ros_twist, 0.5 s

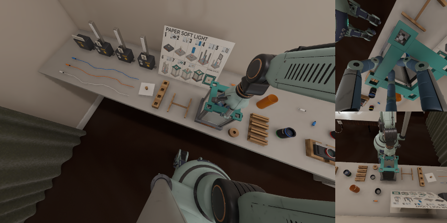R 309 63 223, 1 -1 -100, 100 3 0, 31, tips 0 -29 147, 18 11 145, -18 11 144. Base. Camera 24 231 702, 34 13 -93, 37 -93 0

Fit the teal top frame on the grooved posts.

twist: {linear: {x: 0.005, y: -0.004, z: -0.006}, angular: {x: 0.01, y: -0.01, z: -0.03}}
gripper: {position: 0.016}
thumb: {thumb_x: 0.000, thumb_y: 0.000, thumb_z: 0.000}
index: {index_x: 0.000, index_y: 0.000, index_z: 0.000}
middle: {middle_x: 0.000, middle_y: 0.000, middle_z: 0.000}
cmd_vel: {linear: {x: 0.000, y: 0.000}, angular: {z: 0.000}}
